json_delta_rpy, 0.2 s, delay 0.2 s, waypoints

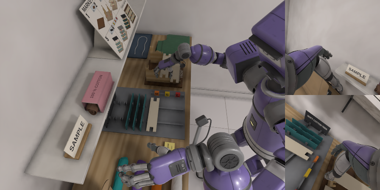R 371 -453 151, 2 -1 -100, 97 -24 2, 68, tips 15 5 124, 24 88 125, 7 88 125, -10 41 66. L 551 206 518, 70 -46 -55, -68 -66 -31, 96, tips 15 12 123, 21 -106 124, 4 -106 125, -13 -107 122. Base. Camera 525 405 1026, -1 -63 -77, -100 7 -5

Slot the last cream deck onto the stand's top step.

{"right": {"position": {"x": 36.5, "y": 87.5, "z": -50.0}, "rotation": {"roll": -0.3, "pitch": 0.3, "yaw": -0.6}, "thumb": {"thumb_x": 0.1, "thumb_y": 0.1, "thumb_z": 0.0}, "index": {"index_x": -0.1, "index_y": 0.4, "index_z": -0.1}, "middle": {"middle_x": 0.0, "middle_y": 0.6, "middle_z": 0.0}, "ring": {"ring_x": 0.1, "ring_y": 0.3, "ring_z": -0.8}}, "left": {"position": {"x": 0.1, "y": 0.7, "z": -0.3}, "rotation": {"roll": 0.1, "pitch": 0.0, "yaw": 0.1}}, "base": {"forward": -0.1, "left": -0.1, "turn_left": 0.0}}
